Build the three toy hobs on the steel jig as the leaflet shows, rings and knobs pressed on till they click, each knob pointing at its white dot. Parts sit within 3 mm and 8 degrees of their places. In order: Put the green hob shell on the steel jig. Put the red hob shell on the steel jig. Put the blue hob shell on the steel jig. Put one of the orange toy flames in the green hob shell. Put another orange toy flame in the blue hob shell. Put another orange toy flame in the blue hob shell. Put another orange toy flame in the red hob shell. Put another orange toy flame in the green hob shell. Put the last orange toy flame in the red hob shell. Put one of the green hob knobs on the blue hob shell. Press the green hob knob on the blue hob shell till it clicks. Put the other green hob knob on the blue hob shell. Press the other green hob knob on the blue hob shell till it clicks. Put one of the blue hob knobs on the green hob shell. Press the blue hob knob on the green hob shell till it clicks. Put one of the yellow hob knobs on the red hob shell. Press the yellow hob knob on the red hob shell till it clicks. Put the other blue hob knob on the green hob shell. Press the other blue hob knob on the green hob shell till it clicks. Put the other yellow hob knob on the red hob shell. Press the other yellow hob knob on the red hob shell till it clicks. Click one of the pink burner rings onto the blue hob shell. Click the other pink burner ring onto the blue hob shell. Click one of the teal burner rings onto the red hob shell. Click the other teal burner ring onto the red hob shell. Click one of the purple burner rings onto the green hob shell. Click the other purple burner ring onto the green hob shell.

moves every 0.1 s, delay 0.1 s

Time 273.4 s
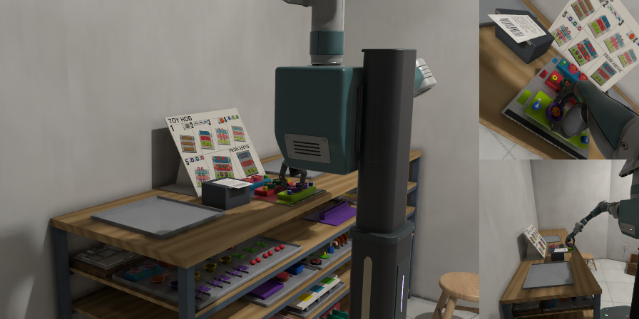C511 R541604683499600500416499555033t515521624i524569624m507568624r490543556l478541551e624513638

hold
R499496497
R499498497
hold
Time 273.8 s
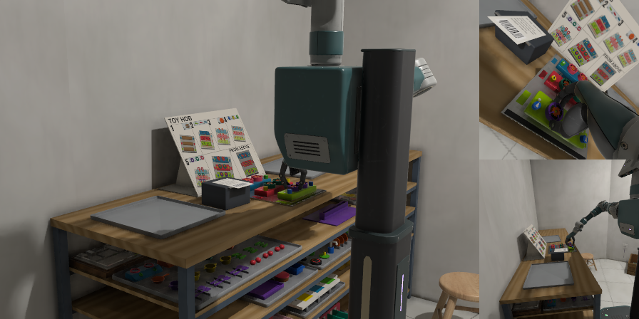C511 R541603683500600500416500555033t515521624i524570625m507569624r490543556l478541551e625512638

Rt503527492i498487497m499488496
R499501497t501510498i499496499m500496499
R500503497t500499500i500501500m500501500
Rt500499500
Rt500498500i500501500m500501500
